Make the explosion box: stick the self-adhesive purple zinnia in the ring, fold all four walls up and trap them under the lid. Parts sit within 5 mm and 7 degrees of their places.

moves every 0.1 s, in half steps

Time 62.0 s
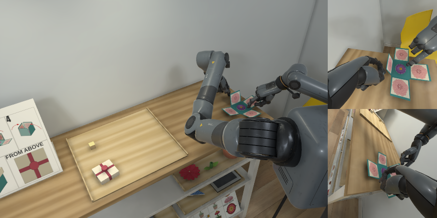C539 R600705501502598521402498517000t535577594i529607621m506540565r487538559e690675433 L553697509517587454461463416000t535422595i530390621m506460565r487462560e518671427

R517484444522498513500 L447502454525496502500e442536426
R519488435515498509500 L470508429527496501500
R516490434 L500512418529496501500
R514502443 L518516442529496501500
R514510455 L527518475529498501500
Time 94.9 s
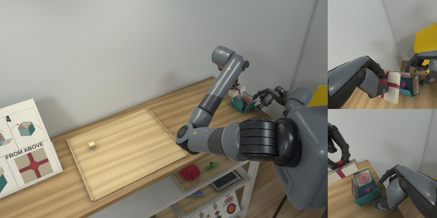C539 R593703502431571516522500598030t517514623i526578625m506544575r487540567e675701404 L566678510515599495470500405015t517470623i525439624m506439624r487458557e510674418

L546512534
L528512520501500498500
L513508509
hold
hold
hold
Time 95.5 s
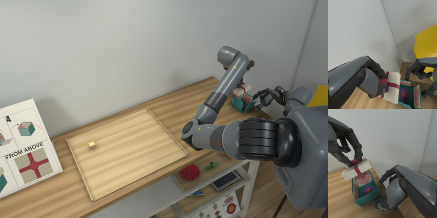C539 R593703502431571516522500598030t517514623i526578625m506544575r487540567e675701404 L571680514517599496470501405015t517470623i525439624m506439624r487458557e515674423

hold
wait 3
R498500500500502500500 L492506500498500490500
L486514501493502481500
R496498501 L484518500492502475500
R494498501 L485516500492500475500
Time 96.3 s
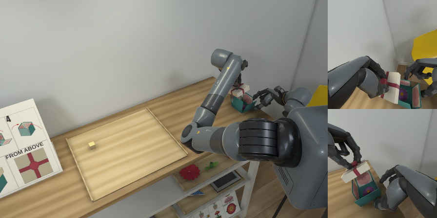C539 R592703502431571516523500597030t517514623i526578625m506544575r487540567e675701405 L569683514528596492469501405015t517470623i525439624m506439624r487458557e514676420

R492500502500502502500 L489512499492500477500
R492500502 L493508498493502479500
R492498502 L499504494
R489494505 L506500492
R487494507 L514498488501500504500
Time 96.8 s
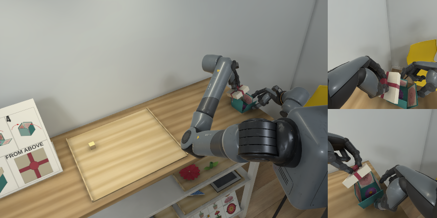C539 R590702503431570517524500597030t517514623i526578625m506544575r487540567e673701405 L568685513541590487468501405015t517470623i525439624m506439624r487458557e514679418

R487494507 L516498488501500506500
R489494507 L517498485501500506500
R491494506 L517498485501500506500
R496494507 L519500485502500508500
R496494507 L519502487502500508500
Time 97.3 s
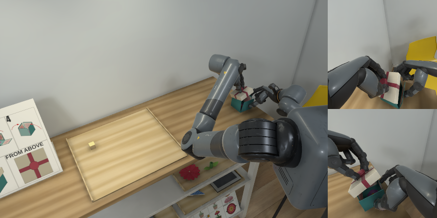C539 R587701505431570517524500597030t517514623i526578625m506544575r487540567e670700408 L573684509535593489468501405015t517470623i525439624m506439624r487458557e515680417

L516500492503500512500
L513502495502500518500
L511504495504500524500
L514508497507500527500
R500500500 L514510497507500529500
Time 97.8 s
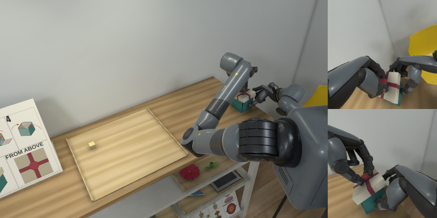C539 R587700505431570517524500597030t517514623i526578625m506544575r487540567e670700409 L576686507518598492469498405015t517470624i525439624m506439624r487458557e515678419

R500502500 L512510497507502527500
R503506495 L508510500505502519500
R508510490t500498500i500502500 L503506503503500512500
R516512488 L500506502
R524510488 L499508502t502484495r500499500
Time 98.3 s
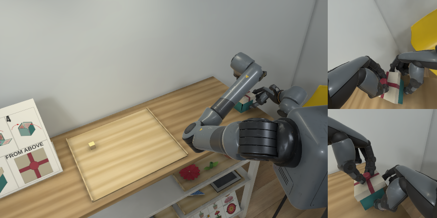C539 R589702504431570517524500597032t517513623i527580625m506544575r487540567e671701406 L577688508502600496469497405015t517470624i525439624m506439624r487458557e516676422

R529506491i500501500 L499512502
R530504497 L500512500
R535500501 L500508500
R536496505e529492501 L500506500
R522494505
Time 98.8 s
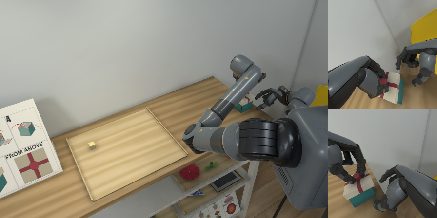C539 R597703503431570517524500597033t516512623i527580625m506544575r487540567e678700403 L577690508503600497469497405015t517470623i525439624m506439624r486457557e516677421

R507496502
R500500502
hold
hold
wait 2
R500502502
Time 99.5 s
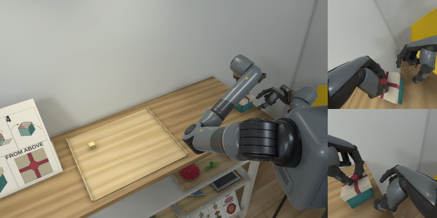C539 R598703503431570517524500597033t516512623i527580625m506544575r487540567e679700404 L577690508503600497469498405015t517470623i525439624m506439624r486457557e516677421

hold
hold
hold
L500500500500500500500
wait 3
Lt501490498i500504499m500504499
Lt500498500i500501500m500501500
Lt500501500i500499500m500499500
Lt500501500i500499500m500498500
Lt500502500i500498500m500498500
Lt500502500i500497500m500497500
Lt500507500i501491500m500491500r500501503
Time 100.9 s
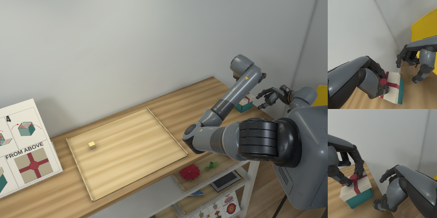C539 R598703504431570517524500597033t516512623i527580625m506544575r487540567e679700404 L577690508503600497469498405020t517473624i525436625m506437624r486457557e516677421

Lm500489500r500501505
Lt500504500m500489500r500501505
Lm500492500r500501505
Lr500501505
Lr500501504
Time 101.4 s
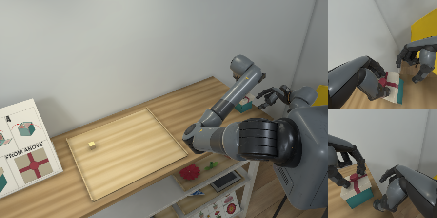C539 R598703504431570517524500597033t516512623i527580625m506544575r487540567e679700404 L577690508503600497469498405036t517479624i526428625m506424624r487459564e516677421

R502494500 L500494500t500504500i500495500m500495501
R510478498 L498480500t500508500i501492500m500491500
R519458495 L497456497t500507500m500495500
R527442493 L493430489m500499500r500500501
R527440493 L487420481m500503500
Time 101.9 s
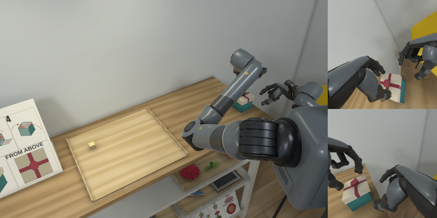C539 R602695503431570517524500597033t516512623i527580625m506544575r487540567e681699405 L576681507503600497469498405050t517486624i526421625m506417624r487459566e516674423

R523454494 L479432466
R514472497 L476452461
L478472469
L484486479498500500500
R500500500
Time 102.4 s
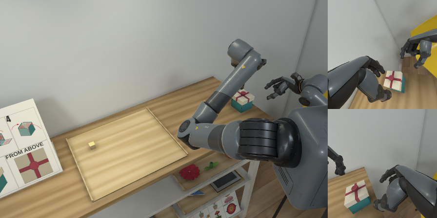C539 R605688502431570517524500597033t516512623i527580625m506544575r487540567e683698406 L571669499503600497469498405050t517486624i527420625m506419624r487459567e512672422

L500500498
hold
hold
hold
hold
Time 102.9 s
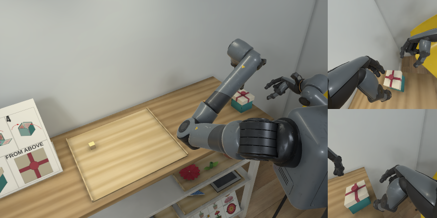C539 R605688502431570517524500597033t516512623i527580625m506544575r487540567e683698406 L571669499503600496469497405050t517486624i527420625m506419624r487459567e512672422

hold
hold
hold
hold
hold
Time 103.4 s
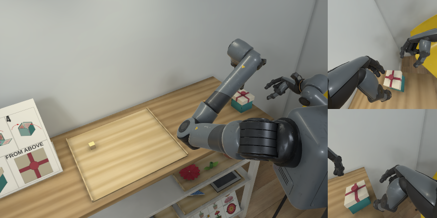C539 R605688502431570517524500597033t516512623i527580625m506544575r487540567e683698406 L571669499503600496469497405050t517486624i527420625m506419624r487459567e512672422

done
